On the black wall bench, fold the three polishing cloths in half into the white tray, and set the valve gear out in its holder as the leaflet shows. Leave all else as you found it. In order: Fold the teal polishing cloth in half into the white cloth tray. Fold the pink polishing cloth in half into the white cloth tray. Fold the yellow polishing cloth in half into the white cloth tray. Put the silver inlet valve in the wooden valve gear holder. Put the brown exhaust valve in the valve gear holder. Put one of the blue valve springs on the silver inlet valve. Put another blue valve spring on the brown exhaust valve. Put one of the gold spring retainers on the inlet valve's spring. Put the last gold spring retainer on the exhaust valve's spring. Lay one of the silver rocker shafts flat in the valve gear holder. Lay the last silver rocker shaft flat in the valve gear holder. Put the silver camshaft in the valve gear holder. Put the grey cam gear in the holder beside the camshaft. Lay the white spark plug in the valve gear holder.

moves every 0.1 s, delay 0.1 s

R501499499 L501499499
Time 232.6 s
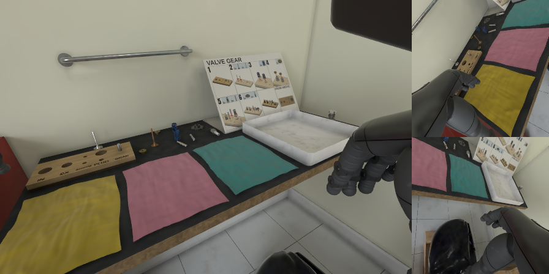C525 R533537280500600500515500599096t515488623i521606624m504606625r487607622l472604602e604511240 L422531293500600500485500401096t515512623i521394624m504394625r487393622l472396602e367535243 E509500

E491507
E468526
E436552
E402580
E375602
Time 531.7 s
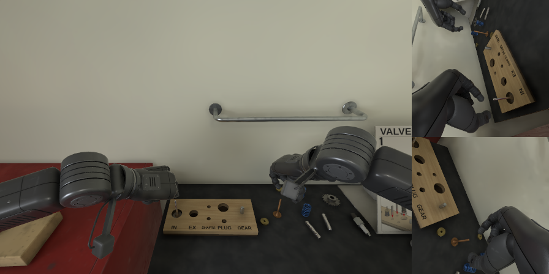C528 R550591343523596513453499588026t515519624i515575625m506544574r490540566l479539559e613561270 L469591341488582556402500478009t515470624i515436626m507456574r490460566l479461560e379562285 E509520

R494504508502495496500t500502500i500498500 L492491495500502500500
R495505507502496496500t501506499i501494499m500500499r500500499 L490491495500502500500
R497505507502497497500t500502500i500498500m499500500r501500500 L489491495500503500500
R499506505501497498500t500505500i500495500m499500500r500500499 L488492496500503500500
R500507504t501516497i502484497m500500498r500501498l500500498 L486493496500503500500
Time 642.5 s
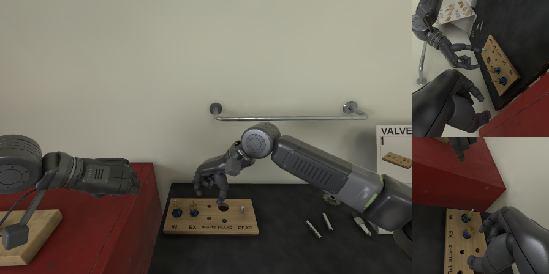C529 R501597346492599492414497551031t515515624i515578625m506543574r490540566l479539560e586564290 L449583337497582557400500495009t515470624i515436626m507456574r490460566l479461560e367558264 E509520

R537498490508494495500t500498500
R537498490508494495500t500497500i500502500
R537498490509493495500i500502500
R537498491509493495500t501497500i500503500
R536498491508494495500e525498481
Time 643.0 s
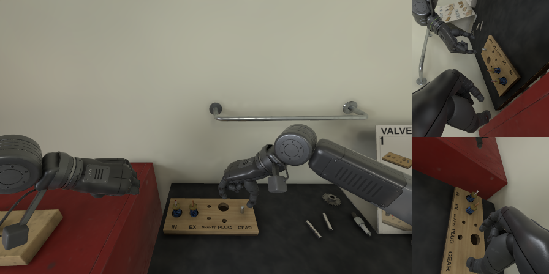C529 R520596342501600506409498542036t515512624i515582625m506543574r490540566l479539560e600564282 L449583337497582557400500495009t515470624i515436626m507456574r490460566l479461560e367558264 E509520

R530499492506495496500t500498500e521497483
R522499494505496497500
R512499497
hold
hold
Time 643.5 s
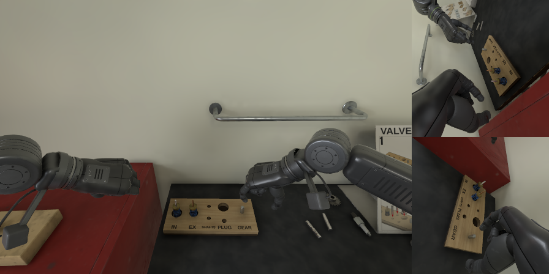C529 R533596339506598517406500534039t515510624i515584625m506543574r490540566l479539560e609563274 L449583337497582557400500495009t515470624i515436626m507456574r490460566l479461560e367559264 E509520

R500499499
hold
Rt500499500i500502500
Rt500495501i500507501
Rt500487500i500514500
Rt500482499i500517499
Rt500484498i500514498
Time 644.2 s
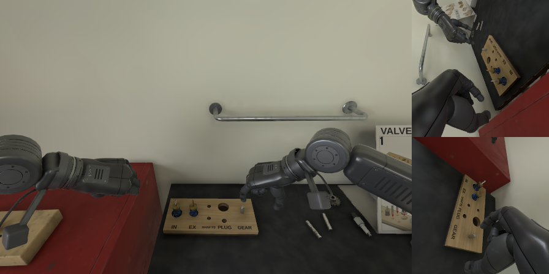C529 R533596339506598517406500534049t515504625i515592626m506543574r490540566l479539560e609563274 L449583337497582557400500495009t515470624i515436626m507456574r490460566l479461560e367559264 E509520

hold
hold
hold
hold
R504500498501499500500t500502501i500498501
R508501497503497500500t500506502i500494502m500500498r500500498l500500499
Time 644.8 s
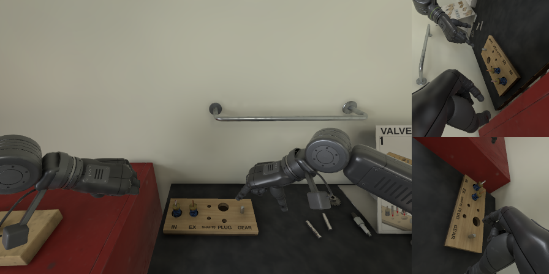C529 R533596339506598517406500534071t515488623i515604624m506543574r490540566l479539560e609563274 L449583337497582557400500495009t515470624i515436626m507456574r490460566l479461560e367558264 E509520

R512502496505495500500t500504501i500497501m499500500r499500500l501500500
R515503496506494500500t500504501i500497501m499500500r499500500
R517504496507494500500t500506501i500494501m500500498r500500498l500500498
R517504496507494500500t500504500i500497500m501500500r500500501l500500501
R517504496507493500500t500504500i500499499l500500501
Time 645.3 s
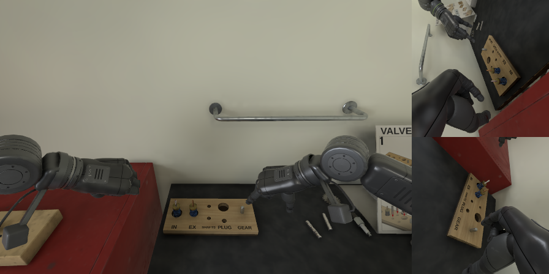C529 R539598338505596526403498526059t515496625i515596626m506543573r490540565l479539558e614566269 L449583337497582557400500495009t515470624i515436626m507456574r490460566l479461560e367559264 E509520

R516505496507493500500t500502499i500499499m500500502
R517505497507494499500t500503500i500497500
R517504496507494499500t500504500i500495500
R517503496507493500500t500505499i500496499
R517505496507493500500t500505498i500496498
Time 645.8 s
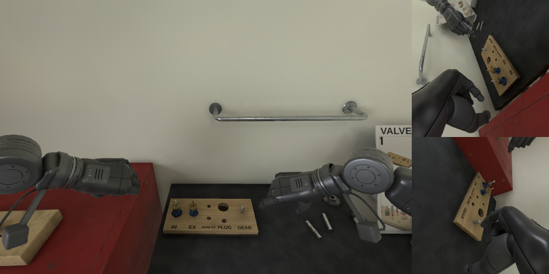C529 R547600337502593538401496514051t515501625i515591626m506543574r490540566l478539560e619569262 L449583337497582557400500495009t515470624i515436626m507456574r490460566l479461560e367559264 E509520

R517505496507494500500t500504496i500495493
R517505496507494500500t500504493i500495492
R517504496507493499500i500496492
R516504496507493499500t500505492i500496493
R516504496507493500500t500506491i500496492
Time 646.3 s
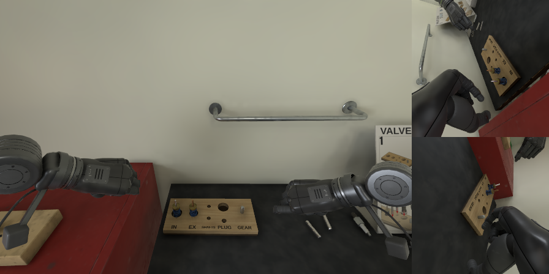C529 R555603336498587549400496502040t515508617i515583616m506543574r490540566l478539560e624572254 L449583337497582557400500495009t515470624i515436626m507456574r490460566l479461560e367559264 E509520

R517505496507494500500t500506492i500496493e508501484
R517505497507494500500t501505494i501496496
R517504497507494499500t501504497i501495499
R516504496507493500500t501504498
R517504496507493500500t501505499i501495500
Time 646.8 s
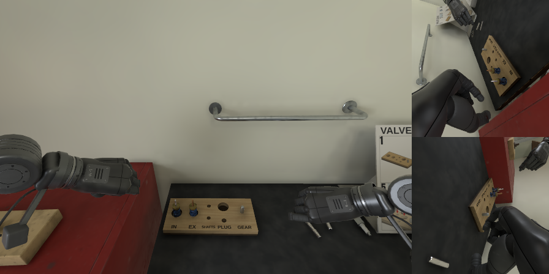C529 R563605335492581558400497491027t516517607i516576608m506543574r490540566l478539560e627573246 L449582337497582557400500495009t515470624i515436626m507456574r490460566l479461560e367558264 E509520

R517505496507494500500t501505500i501495500
R517505497507494499500i500495500
R514508498506495499500t500502500i500495500
R512512500504496500500i500496500
R510518502502498500500t500502500
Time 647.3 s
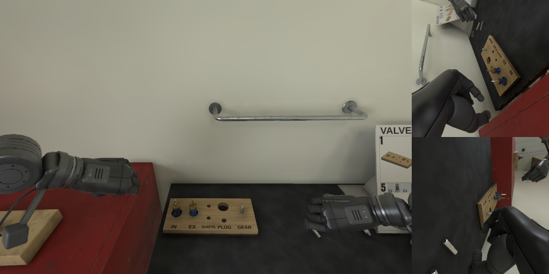C529 R570608334486574566402500480018t517523607i517568608m506543574r490540566l478539560e629575240 L449582337497582557400500495009t515470624i515436626m507456574r490460566l479461560e367558264 E509520

R508522504t500504500i500498500
R506520504t500504500
R504514503t500500499i500498499r500500499
R502507501t500502499i501496498m500500498r500500498l501500498
Rt500499500i500499500m500501500r501500500l501500500
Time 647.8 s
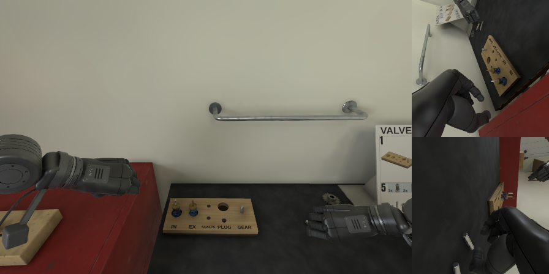C529 R573617336486573567402500479013t517526606i517565608m506543574r490540566l478539560e628578239 L449582337497582557400500495009t515470624i515436626m507456574r490460566l479461560e367558264 E509520

Rt500502500i500498500m500500499r500500499l500500499
Ri500502501m500500501r500500501l500500501
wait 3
R499499500
hold
hold
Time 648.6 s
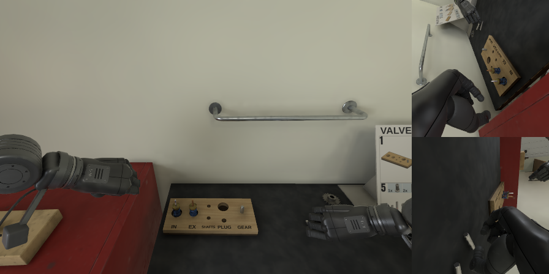C529 R573618336486573566402500479011t517528606i518566608m506543574r490540566l479539560e628579239 L449582337497582557400500495009t515470624i515436626m507456574r490460566l479461560e367559264 E509520

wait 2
R500500499
R500502499i500499500
R500504499
R500505498
R500505498
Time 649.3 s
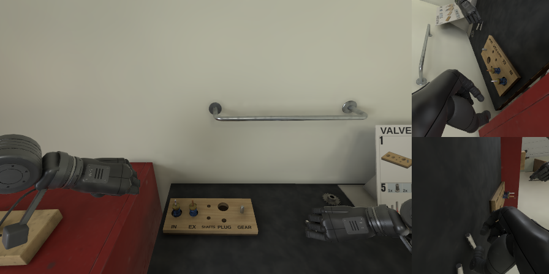C529 R573619336486573566402500479011t517528606i518565608m506543574r490540566l479539560e628579240 L449582337497582557400500495009t515470624i515436626m507456574r490460566l479461560e367559264 E509520

R501505498e501498498
R501505499501500500500
R501504499
R499504499
R499502499
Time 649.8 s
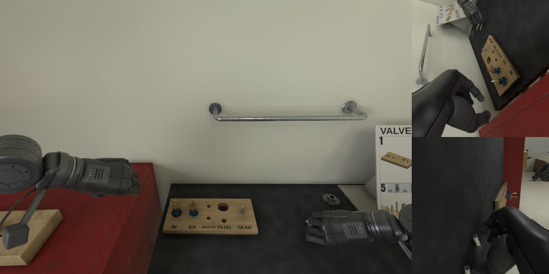C529 R573622336486573567402500479011t517528606i518565608m506543574r490540566l479539560e628580239 L449583337497582557400500495009t515470624i515436626m507456574r490460566l479461560e367559264 E509520

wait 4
R500499499
R500500499
hold
R500501499
hold
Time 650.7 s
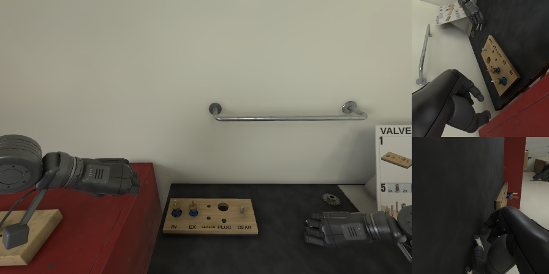C529 R573623336486573567402500479011t517528606i518565608m506543574r490540566l479539560e628580239 L449583337497582557400500495009t515470624i515436626m507456574r490460566l479461560e367559264 E509520

hold
R500500500
hold
R500501499
hold
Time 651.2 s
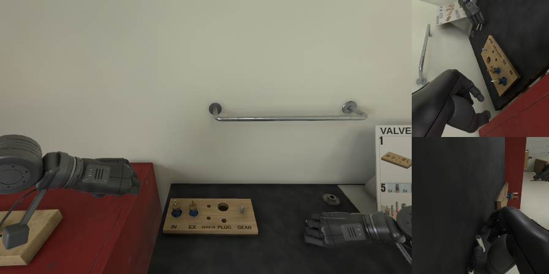C529 R573624336486573567402500479011t517528606i518565608m506543574r490540566l479539560e628580239 L449583337497582557400500495009t515470624i515436626m507456574r490460566l479461560e367559264 E509520

R500501499
Ri500501500
hold
Rt501500501
Ri499501500
hold
Rt501501500i500499500
Rt501505500i501495500
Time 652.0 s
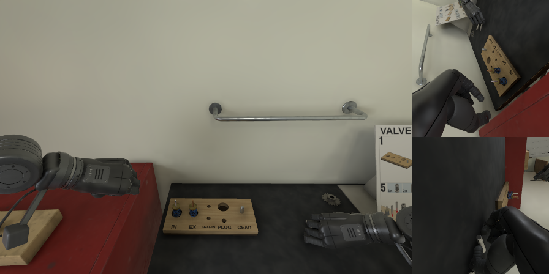C529 R573624336486573567402500479011t517529606i517566608m506543574r490540566l479539560e628581239 L449583337497582557400500495009t515470624i515436626m507456574r490460566l479461560e367559265 E509520

hold
Ri500495500
Rt500502500i500495500
R501500499i500495500
Rt500502500i501495500
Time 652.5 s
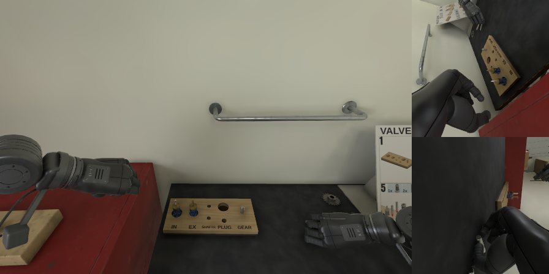C528 R573624336486573567402500479004t517534606i518561608m506543574r490540566l479539560e628581239 L449583337497582557400500495009t515470624i515436626m507456574r490460566l479461560e367559265 E509520

Rt500502500i501495500
Rt500503500i501495500
Rt500503500i500494500
Rt500498500i500499499
R501500500t501501498i501497497m500500499r500500499l500500499
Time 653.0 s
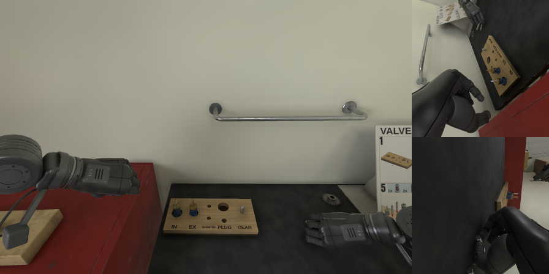C528 R573624336485573567402500479000t517536607i518556609m506543574r490540566l479539560e628581239 L449583337497582557400500495009t515470624i515436626m507456574r490460566l479461560e367559265 E509520

Rt501503497i501495496m500500497r500500497l501500497
Ri501496498
Rt500502499i500497499m500500497r500500497l501501497
R501500499i500498500m500500497r500500497l500500497
Rm500500497l500500498
